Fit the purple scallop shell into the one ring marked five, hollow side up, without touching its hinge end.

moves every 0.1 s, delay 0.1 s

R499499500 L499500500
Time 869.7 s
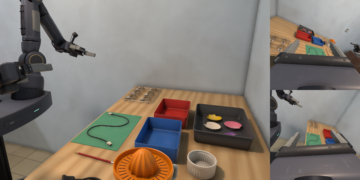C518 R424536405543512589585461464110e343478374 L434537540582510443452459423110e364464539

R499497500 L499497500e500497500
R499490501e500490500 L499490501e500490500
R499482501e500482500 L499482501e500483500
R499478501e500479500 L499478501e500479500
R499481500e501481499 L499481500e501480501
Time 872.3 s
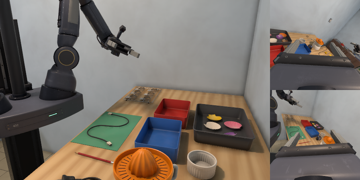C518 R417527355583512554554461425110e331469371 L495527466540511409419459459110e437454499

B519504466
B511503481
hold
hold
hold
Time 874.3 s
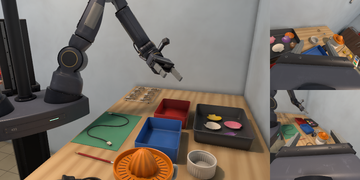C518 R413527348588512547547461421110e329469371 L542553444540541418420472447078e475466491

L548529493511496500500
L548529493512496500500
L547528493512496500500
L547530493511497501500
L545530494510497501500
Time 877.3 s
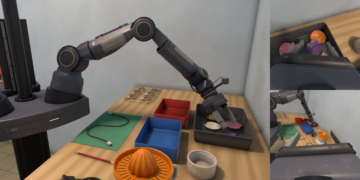C518 R413527348588512547547461421110e329468371 L595598434546571447428495431078e509505469

L499519501
L499517500
L499514500
hold
hold
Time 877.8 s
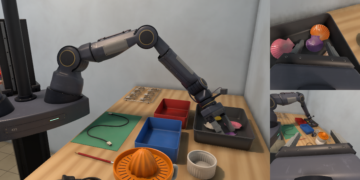C518 R413526348588512547547461421110e329468371 L596609434546571447428495431078e512513470

hold
hold
hold
L499499500500500500496
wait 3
L499499501500500500496
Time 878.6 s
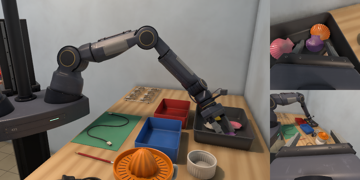C518 R413526348588512547547461421110e329468371 L596608434546571447428495431074e512513470

hold
L499499501500500500496
hold
L499499500500500500496
hold
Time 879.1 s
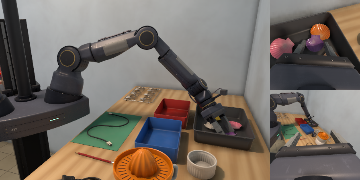C518 R413526348588512547547461421110e329468371 L596609434546571447428495431066e512513470

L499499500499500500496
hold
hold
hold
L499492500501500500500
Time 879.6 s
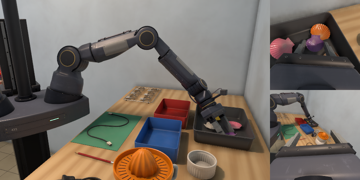C518 R413526348588512547547461421110e329468371 L596609434546571446428494431064e512513470

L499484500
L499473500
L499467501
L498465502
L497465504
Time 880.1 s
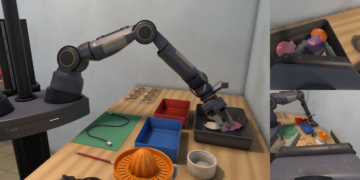C518 R413526348588512547547461421110e329468371 L595597434546571447428495431064e508503469

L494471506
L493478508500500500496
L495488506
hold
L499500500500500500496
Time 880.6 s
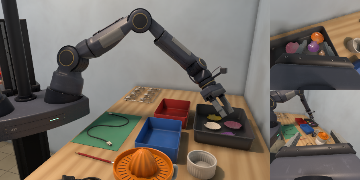C518 R413526349588512547547461421110e329469371 L593586437546571447428495431057e505496470

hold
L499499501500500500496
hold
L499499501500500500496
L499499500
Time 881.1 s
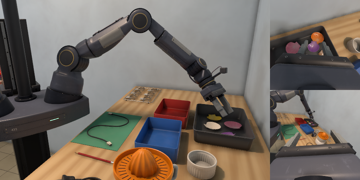C518 R413526348588512547547461421110e329469371 L594586437546571447428495431045e505496470

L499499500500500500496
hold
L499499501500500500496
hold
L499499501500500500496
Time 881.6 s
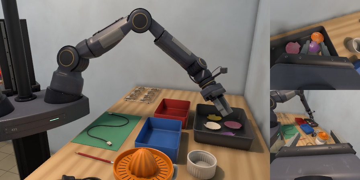C518 R413526348588512547547461421110e329468371 L594586437546571447428495431037e505496470

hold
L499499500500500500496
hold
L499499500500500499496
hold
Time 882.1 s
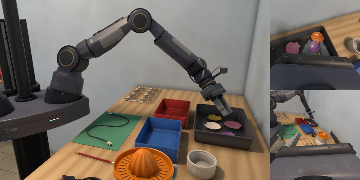C518 R413526348588512547547461421110e329468371 L594587437546571447428495431025e505496470

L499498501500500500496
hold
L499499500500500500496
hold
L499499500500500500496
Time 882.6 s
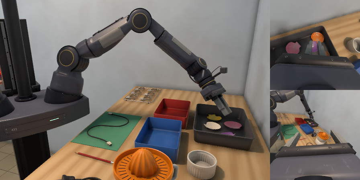C518 R413526348588512547547461421110e329468371 L594586437546571447428495431017e505496470

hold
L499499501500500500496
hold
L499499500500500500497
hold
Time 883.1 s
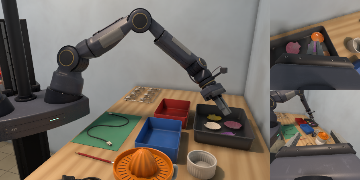C518 R413526348588512547547461421110e329468371 L594586437546571447428495431009e505496470

L499500500500500500540
L500505499500500499540
L501510498500499499540
L502512497500499499540
L502512497500499499540
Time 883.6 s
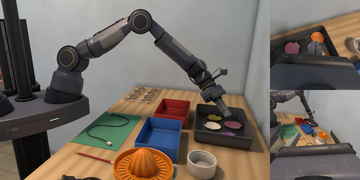C518 R413526348588512547547461421110e329468371 L594590436547571448429495430016e506498470

L502511497500499499540
L501510498499499500540
L500505499499499500500
hold
hold
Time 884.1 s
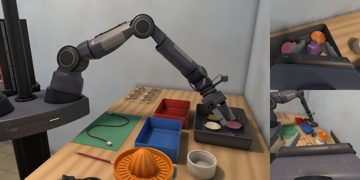C518 R413526348588512547547461421110e329468371 L595595435548571448430495429078e508502470

hold
hold
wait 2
L499510500501502499500
L499521500501503499500
L499525500500503500500
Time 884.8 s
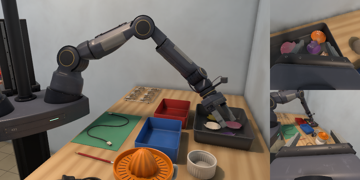C518 R413526348588512547547461421110e329469371 L595599435547571447428496431078e509505470

L500521501500502500500
L499520501
L499517501
L499510501
L499503500
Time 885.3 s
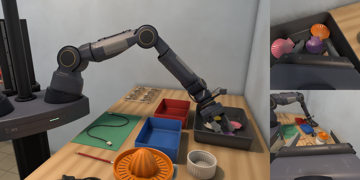C518 R413526348588512547547461421110e329468371 L595609435546571447427496432078e512512471

hold
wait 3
L499500500
L499501500
L499502500
L499501500
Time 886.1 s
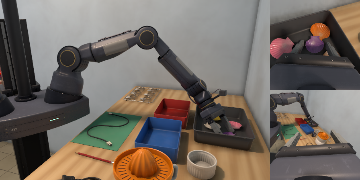C518 R413526348588512547547461421110e329468371 L595610435546571447427496432078e512513471

L499501500
L499499500
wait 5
L499499500500500500494
hold
hold
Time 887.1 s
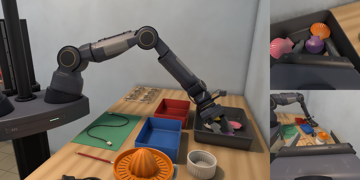C518 R413526348588512547547461421110e329469371 L595610435546571447427497432078e512513471

L499498501
L499498501500500500494
hold
L499499500500500500494
hold
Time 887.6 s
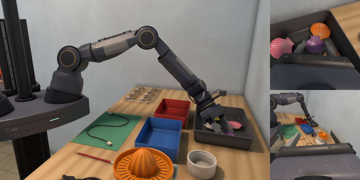C518 R413526348588512547547461421110e329468371 L595609435546571447427496432064e512513471

hold
L499499500500500499494
hold
hold
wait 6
L499492501
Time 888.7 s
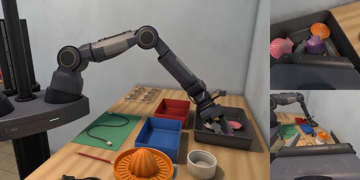C518 R413526348588512547547461421110e329468371 L595609435547571447427497432064e512513471

L499484501
L499474500
L499468500
L499464502
L497465504
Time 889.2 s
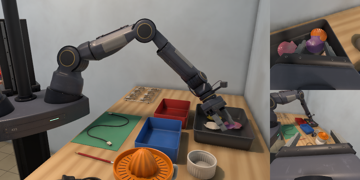C518 R413526348588512547547461421110e329468371 L595597435547571447427497432064e509503470

L495470507
L493478509
L495488506
hold
hold
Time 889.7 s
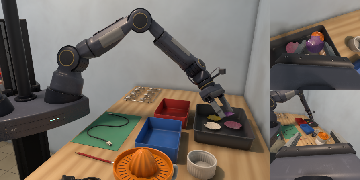C518 R413526348588512547547461421110e329469371 L593587438547571447427497432064e505496472

hold
L491497512501497502500
L481495524501493503500
L473493534502489504500
L469494538502487505500
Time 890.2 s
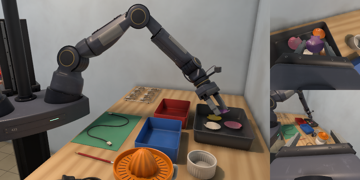C518 R413526349588512547547461421110e329468371 L587586446549573452433496425064e501489475

L466494541503486505500
L465495543503486505500
L465497543503486506500
L465498543503486506500
L465499543503486506500
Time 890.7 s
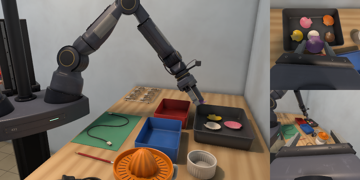C518 R413526348588512547547461421110e329469371 L570584467552580469455494411064e490476481

L465500544503485506500
L465501542503486506500
L464502544504486506500
L464502544503485506500
L465503542503485505500
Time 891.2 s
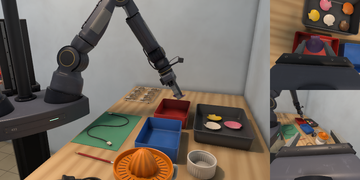C518 R413526348588512547547461421110e329469371 L553585488549586485477496403064e483470485

L464505543503486505500
L464506543503486506500
L466507541503486506500
L468507538503488505500
L471507534502489504500
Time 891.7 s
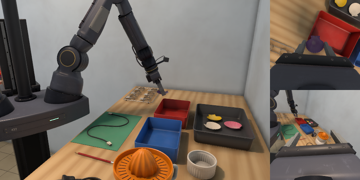C518 R413527348588512547547461421110e329469371 L534588512542591503505501400064e477467488

L475506529502491503500
L479505523502492503500
L485503518501494502500
L491502510
L496501504500499501500
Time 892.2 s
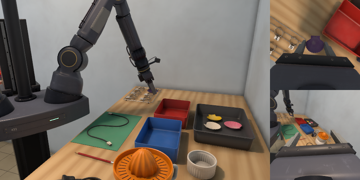C518 R413527348588512547547461421110e329469371 L525590522537592510517503402064e477467490

hold
hold
hold
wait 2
L497504513500500499500
L494509527
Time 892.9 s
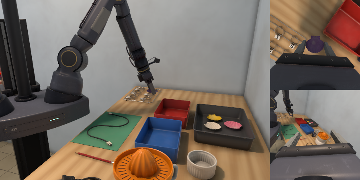C518 R413527348588512547547461421110e329469371 L524591524537592510518504402064e478468491

L492512537499500498500
L492513539499500498500
L492513539499500498500
L492513535499500498500
L493513529
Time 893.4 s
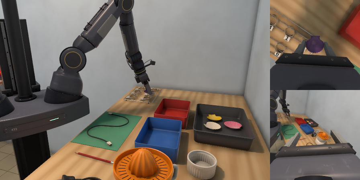C518 R413526348588512547547461421110e329469371 L521598543539592508518501402064e486477501

L495514521
L497515512500500499500
L499516505
L499513501
L499508500
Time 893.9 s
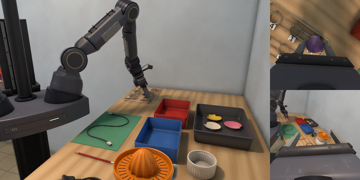C518 R413526349588512547547461421110e329469371 L520606549541591508518501402064e490484505

L499505500
L499504500
hold
hold
L500500500
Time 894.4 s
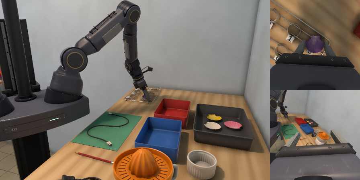C518 R413526349588512547547461421110e329469371 L519608549541591508518501402064e492486507

hold
L499500500500500500515
hold
hold
hold
hold
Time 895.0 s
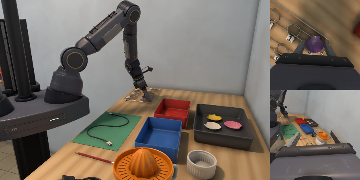C518 R413526349588512547547461421110e329469371 L519608549540591508518501402079e492487507

hold
L499497500
L498488500
L496477500
L492467499
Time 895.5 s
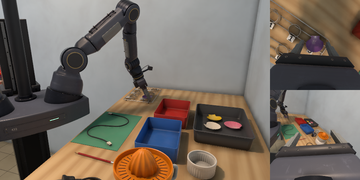C518 R413526349588512547547461421110e329469371 L519604549541591508518501402079e490483505

L489463498
L488461498
L488463498
L489469498
L492476499
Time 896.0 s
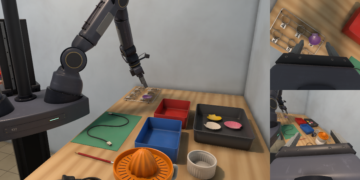C518 R413526348588512547547461421110e329469371 L514586548541591508518501402079e479471500

L495487499
L498496500
hold
hold
hold
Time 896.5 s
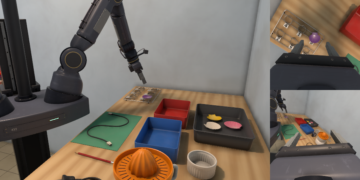C518 R413526349588512547547461421110e329469371 L512582548540591508518501402079e474467498

hold
hold
hold
hold
hold
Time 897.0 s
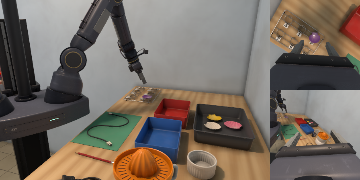C518 R413526348588512547547461421110e329469371 L512582548541591508518501402079e474467498

hold
hold
hold
hold
hold
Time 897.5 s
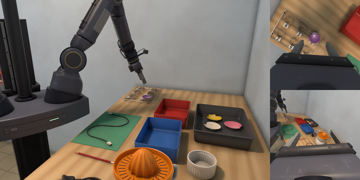C518 R413526348588512547547461421110e329469371 L512582548541591508518501402079e474467498

done
